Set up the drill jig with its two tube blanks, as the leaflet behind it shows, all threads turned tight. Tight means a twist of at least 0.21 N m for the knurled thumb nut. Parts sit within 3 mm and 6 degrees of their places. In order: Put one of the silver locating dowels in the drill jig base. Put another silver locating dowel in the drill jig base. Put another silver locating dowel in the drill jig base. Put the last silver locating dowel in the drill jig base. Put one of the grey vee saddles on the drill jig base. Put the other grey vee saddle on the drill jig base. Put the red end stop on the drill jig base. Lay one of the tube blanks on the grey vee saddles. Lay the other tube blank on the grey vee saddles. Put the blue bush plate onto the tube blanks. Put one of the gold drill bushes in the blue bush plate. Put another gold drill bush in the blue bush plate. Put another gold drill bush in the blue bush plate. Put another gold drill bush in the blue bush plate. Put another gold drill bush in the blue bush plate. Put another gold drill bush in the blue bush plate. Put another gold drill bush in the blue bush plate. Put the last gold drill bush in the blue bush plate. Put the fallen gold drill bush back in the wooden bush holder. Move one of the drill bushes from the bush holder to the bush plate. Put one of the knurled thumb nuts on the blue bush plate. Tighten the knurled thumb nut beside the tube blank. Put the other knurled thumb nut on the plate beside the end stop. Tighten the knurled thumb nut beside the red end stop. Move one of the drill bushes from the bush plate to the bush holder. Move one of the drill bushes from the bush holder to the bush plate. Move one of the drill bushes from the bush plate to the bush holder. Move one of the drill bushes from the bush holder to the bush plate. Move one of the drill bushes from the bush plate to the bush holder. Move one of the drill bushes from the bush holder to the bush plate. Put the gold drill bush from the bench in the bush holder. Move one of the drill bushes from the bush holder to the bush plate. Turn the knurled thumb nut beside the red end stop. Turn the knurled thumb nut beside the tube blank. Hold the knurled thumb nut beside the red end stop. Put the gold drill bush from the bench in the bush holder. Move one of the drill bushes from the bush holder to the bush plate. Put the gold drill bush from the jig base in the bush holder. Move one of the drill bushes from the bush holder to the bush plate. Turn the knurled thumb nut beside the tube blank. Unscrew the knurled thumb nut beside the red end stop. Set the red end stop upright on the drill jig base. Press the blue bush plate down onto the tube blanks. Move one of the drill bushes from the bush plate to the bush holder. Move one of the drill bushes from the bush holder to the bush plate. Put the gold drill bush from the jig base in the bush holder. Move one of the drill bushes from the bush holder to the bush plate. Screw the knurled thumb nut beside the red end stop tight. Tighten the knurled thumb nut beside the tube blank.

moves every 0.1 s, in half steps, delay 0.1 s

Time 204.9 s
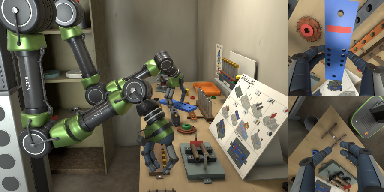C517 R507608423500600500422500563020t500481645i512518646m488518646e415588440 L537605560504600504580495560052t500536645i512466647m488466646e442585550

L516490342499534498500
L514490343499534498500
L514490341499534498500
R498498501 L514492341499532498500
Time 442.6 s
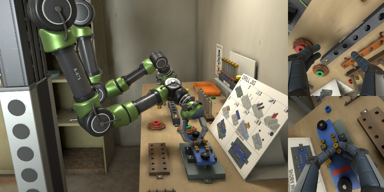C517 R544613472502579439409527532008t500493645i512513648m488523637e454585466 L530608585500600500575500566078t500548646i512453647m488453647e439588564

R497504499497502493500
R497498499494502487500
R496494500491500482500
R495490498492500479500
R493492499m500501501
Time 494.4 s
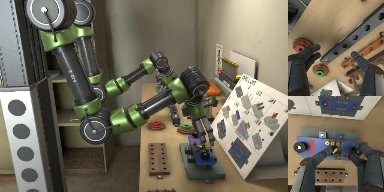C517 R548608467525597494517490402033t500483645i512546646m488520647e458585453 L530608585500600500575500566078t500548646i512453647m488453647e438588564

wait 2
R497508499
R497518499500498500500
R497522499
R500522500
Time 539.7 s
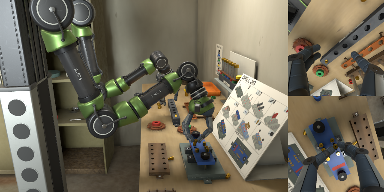C517 R543608467482595477405489531014t500489645i512511647m488528646e460584461 L530608585500600500575500566078t500548646i512453647m488453647e438588564

R499504498499498498500
hold
R497500499
hold
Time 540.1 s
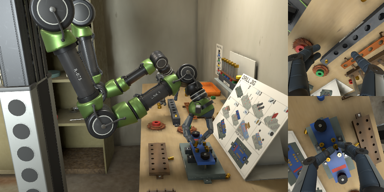C517 R543609467483595474405490528014t500489645i512511647m488528646e459584461 L530608585500600500575500566078t500548646i512453647m488453647e438588564

hold
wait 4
R496510497501500493500
R496518497500500487500
R498520496
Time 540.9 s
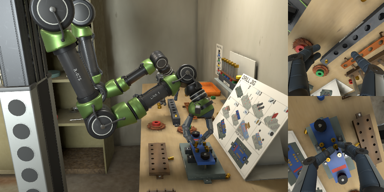C517 R543610467484595475405492528014t500489645i512511647m488528646e459584461 L530609585500600500575500566078t500548646i512453647m488453647e438588564

R501512497502500490500
R500506500499500489500
R496504500499500485500
R494502501498500481500
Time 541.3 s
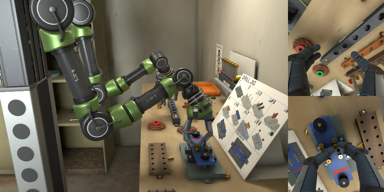C517 R544612467490596475404497528014t500489645i512511647m488528646e455585460 L530608585500600500575500566078t500548646i512453647m488453647e438588564

R492502502499500483500
R494500501499498487500
R496500500
hold
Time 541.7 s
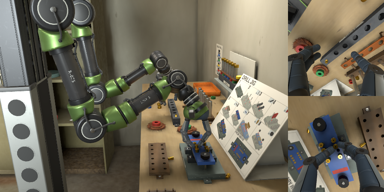C517 R543613467498596474404506528014t500489645i512511647m488528646e450586459 L530608585500600500575500566078t500548646i512453647m488453647e438588564

hold
hold
Rt500497500i500503500m500505501
Rt500497499m500505500
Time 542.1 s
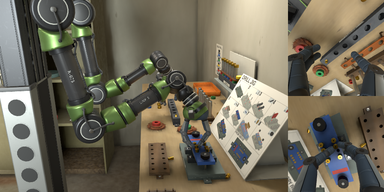C517 R543613467499596474404507528014t500489645i512512647m488528646e449587459 L530609585500600500575500566078t500548646i512453647m488453647e438588564

hold
Rt500497500i500503500
Rt500498501i500502500
hold
hold
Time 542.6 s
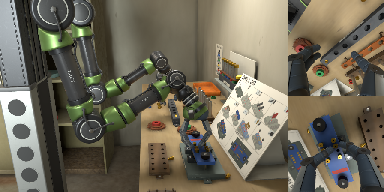C517 R543613467499596474404507528023t500484645i512516647m488533646e449587459 L530608585500600500575500566078t500548646i512453647m488453647e438588564

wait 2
R497486499
R497472499
R498460501
R498458501500502500500
R498468501
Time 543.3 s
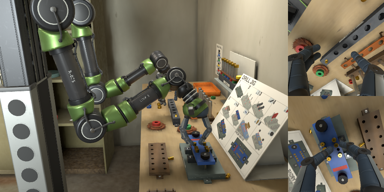C517 R543609467499596474404507528023t500484645i512516647m488533646e450586459 L530608585500600500575500566078t500548646i512453647m488453647e438588564

hold
hold
hold
hold
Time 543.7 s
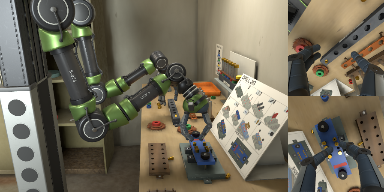C517 R543606467499596473404507528023t500484645i512516647m488533646e452586460 L530608585500600500575500566078t500548646i512453647m488453647e438588564

Rt500499501i500501500
Rt500491503i500509502m500506502
Rt500476506i500526505m500514503
Rt500458504i500538505m500530502
Rt500458499i500544498m500530499
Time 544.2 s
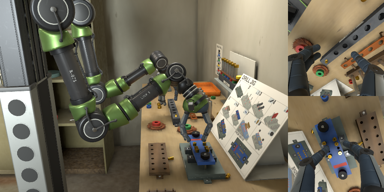C517 R543606467499596473404507528052t500468650i512532651m488543649e452586460 L530608585500600500575500566078t500548646i512453647m488453647e438588564

Rt500464494i500529496m500521498
Ri500521494m500513497
Rm500508498
Rt500497499i500506498
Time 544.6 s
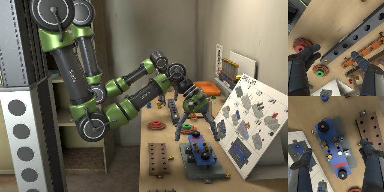C517 R543606467499596473404507528126t500427646i512570648m488571647e452586460 L530608585500600500575500566078t500548646i512453647m488453647e438588564

R497498499500502500500t500504500i500497500m500497500
R490498498500516500500t500512500i500488500m500488500
R482496495502534499500
R472496493504556498500t500510499i500490499m500490499
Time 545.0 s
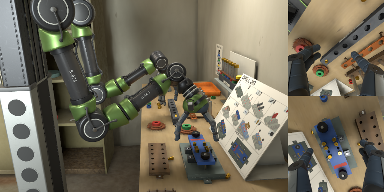C517 R542606467498596473405506532114t500433646i512565647m488565647e452586460 L530608585500600500575500566078t500548646i512453647m488453647e438588564

R465494492504574498500t500510499i500490499m500490499
R460494490505584496500t500511500i500489500m500489500
R465492488506590493500t500512500i500488500m500488500
R489490481507586481500t500512497i500488496m500487496
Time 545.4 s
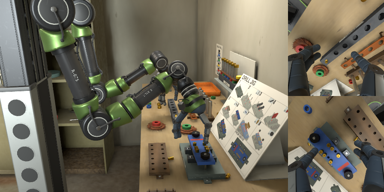C517 R537605466490597478424506564089t500446645i512552647m488552647e454585461 L530609585500600500575500566078t500548646i512453647m488453647e438588564

R514486473507582468500t500512493i500488492m500488492
R539482462506578457500t500513486i500487485m500487485
R552480451508576447500t500513487i500488488m500488488
R558478440511574444500t500512491i500489492m500489492
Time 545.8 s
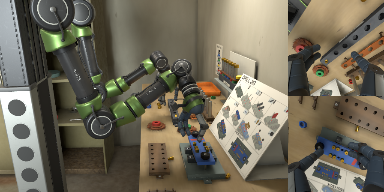C517 R539603462498599485460513591054t500463635i512534635m488534635e458585461 L530608585500600500575500566078t500548646i512453647m488453647e438588564

R554480432514572440500t500511497i500489498m500490498
R549480426520570440500t500502498i500498499m500499499
R544480424525570440500t500504498i500497499m500497499
R546482423531568443500t500501500i500499500m500499500
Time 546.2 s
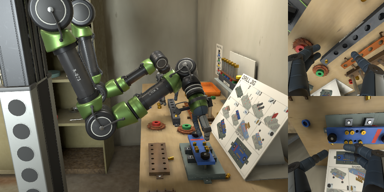C517 R549601452524597489502511599035t500473629i512525631m488526631e459584459 L530609585500600500575500566078t500548646i512453647m488453647e438588564

R549486430536568445500t500504500i500497500m500497500
R559490446544566448500t500505499i500496499m500496499
R563494466549564450500t500501500i500499500m500499500
R567494486556562454500t500502500i500498500m500498500
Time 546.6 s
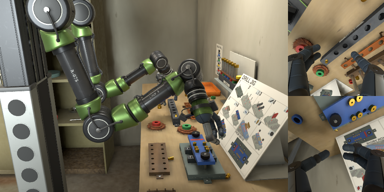C517 R557599442548588494537486592027t500478628i512522630m488522630e459585456 L530608585500600500575500566078t500548646i512453647m488453647e438588564

R563496501560560458500t500499501i500501501m500501501
R557494513564558463500t500502500i500499500m500499500
R551494520567558468500t500500501m500499500
R545492525569560472500
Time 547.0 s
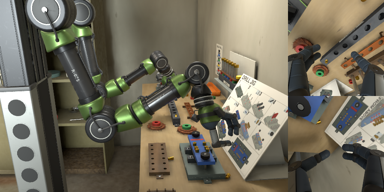C517 R568598443566575502555450567027t500478629i512522630m488522630e462584453 L530608585500600500575500566078t500548646i512453647m488453647e438588564

R537494527571560477500
R529494528572560484500
R522494527572560493500
R515494528572560499500
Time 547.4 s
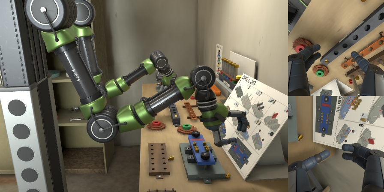C517 R574597447576565505562426524026t500478630i512521630m488521630e464583452 L530608585500600500575500566078t500548646i512453647m488453647e438588564

R510496526572562503500
R502498523571562511500
R495500522569562516500
R489502519568562523500
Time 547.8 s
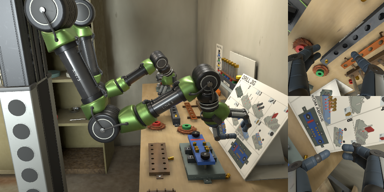C517 R576596451576565505563427474026t500478630i512521630m488521630e466582450 L530608585500600500575500566078t500548646i512453647m488453647e438588564

R483504515566562528500
R476508509563562535500
R469510506558562539500
R463512497554562545500
